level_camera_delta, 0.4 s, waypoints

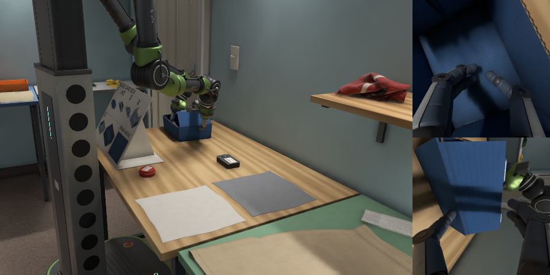R -27 425 1585, -27 51 81, -23 -86 47, 93, tips 0 -56 146, 12 54 147, -12 55 147. L -114 515 1689, 12 89 -44, -98 17 8, 13, tips 0 16 145, 12 -15 146, -12 -15 146. Base. Camera 537, 1 32 95, 100 -3 0

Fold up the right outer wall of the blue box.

R499504500500500500489t500507500i500495500m500495500 L497507498500500499513t500513505i500500499m500500500 B500500500
